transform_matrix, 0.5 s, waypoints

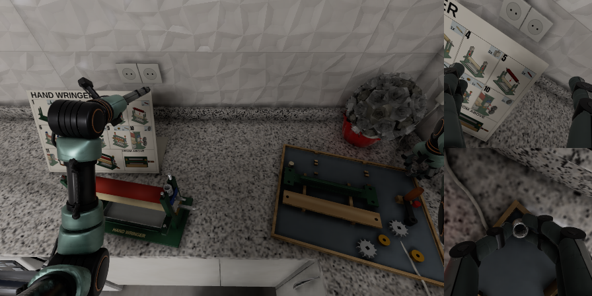R 560 -685 49, 13 -26 -96, -89 -45 0, 11, tips 0 -14 145, 12 13 146, -12 14 147. L 633 286 285, 87 7 -49, 29 -87 40, 126, tips 0 75 145, 12 -74 147, -12 -74 147. Base. Head 0 49. Camera 133 -1 657, 66 0 -75, 0 -100 0
right matrix: 0.431 -0.893 0.130 0.560 -0.855 -0.450 -0.258 -0.685 0.289 0.000 -0.957 0.049; gripper: 0.011; thumb: 0.000 -0.014 0.145; index: 0.012 0.013 0.146; middle: -0.012 0.014 0.147
left matrix: 0.396 0.294 0.870 0.633 0.488 -0.870 0.072 0.286 0.778 0.396 -0.488 0.285; gripper: 0.126; thumb: 0.000 0.075 0.145; index: 0.012 -0.074 0.147; middle: -0.012 -0.074 0.147
base: 0.000 0.000 0.000
head: 0.001 0.850

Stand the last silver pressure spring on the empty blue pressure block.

right matrix: 0.478 -0.868 0.134 0.568 -0.851 -0.496 -0.175 -0.642 0.218 -0.030 -0.975 0.139; gripper: 0.000; thumb: 0.000 -0.006 0.143; index: 0.012 0.008 0.144; middle: -0.012 0.007 0.144
left matrix: 0.395 0.294 0.870 0.633 0.490 -0.869 0.072 0.286 0.777 0.398 -0.488 0.285
head: -0.002 0.850
